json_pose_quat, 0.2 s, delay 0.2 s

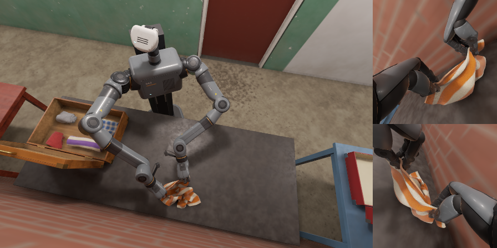R 691 -171 868, 7 1 -100, 92 39 7, 1, tips 17 34 124, 24 52 125, 6 52 126, -13 48 121. L 668 -31 894, 37 6 -93, -91 21 -35, 0, tips 16 -39 124, 24 -51 125, 6 -52 126, -13 -48 121. Base. Camera 765 -77 1999, -36 15 -92, 32 95 3
{"right": {"position": [0.691, -0.171, 0.868], "rotation": [0.024, 0.551, 0.834, 0.023], "gripper": 0.001, "thumb": [0.017, 0.034, 0.124], "index": [0.024, 0.052, 0.125], "middle": [0.006, 0.052, 0.126], "ring": [-0.013, 0.048, 0.121]}, "left": {"position": [0.668, -0.031, 0.894], "rotation": [0.165, -0.620, 0.761, -0.098], "gripper": 0.000, "thumb": [0.016, -0.039, 0.124], "index": [0.024, -0.051, 0.125], "middle": [0.006, -0.052, 0.126], "ring": [-0.013, -0.048, 0.121]}, "base": [0.000, 0.000, 0.000]}

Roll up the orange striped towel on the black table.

{"right": {"position": [0.684, -0.179, 0.906], "rotation": [0.050, 0.554, 0.830, 0.041], "gripper": 0.000, "thumb": [0.023, 0.079, 0.100], "index": [0.022, 0.025, 0.112], "middle": [0.006, 0.036, 0.117]}, "left": {"position": [0.668, -0.030, 0.945], "rotation": [0.177, -0.604, 0.769, -0.111], "thumb": [0.024, -0.082, 0.099], "index": [0.022, -0.024, 0.112], "middle": [0.006, -0.036, 0.117]}}
